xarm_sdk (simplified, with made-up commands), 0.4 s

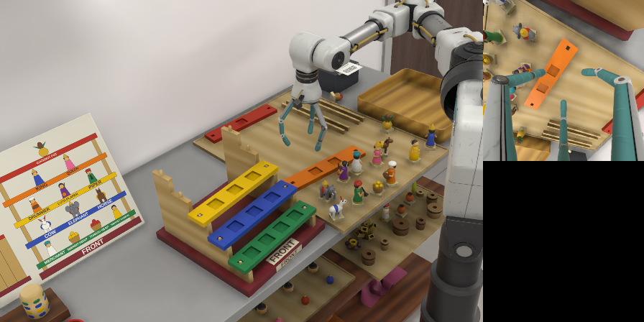R 443 -296 131, 5 -2 -100, 83 -55 6, 86, tips 0 -49 199, 43 25 200, -43 25 200. Base. Camera 101 1021 1028, 31 -76 -57, -94 -32 -9
arm.set_servo_cartesian([442.9, -296.4, 131.3, 176.7, -0.6, 56.7])
arm.set_gripper_position(420)
arm.move_thumb(0.0, -49.5, 199.4)
arm.move_index(43.0, 24.7, 199.8)
arm.move_middle(-43.0, 25.1, 199.5)
base.move(0.0, 0.0, 0.0)

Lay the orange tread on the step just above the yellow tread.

arm.set_servo_cartesian([413.2, -382.4, 54.4, 175.1, 0.1, 53.2])
arm.set_gripper_position(422)
arm.move_index(43.0, 24.6, 199.9)
arm.move_middle(-43.0, 25.4, 200.2)
base.move(-0.1, 0.0, 0.0)
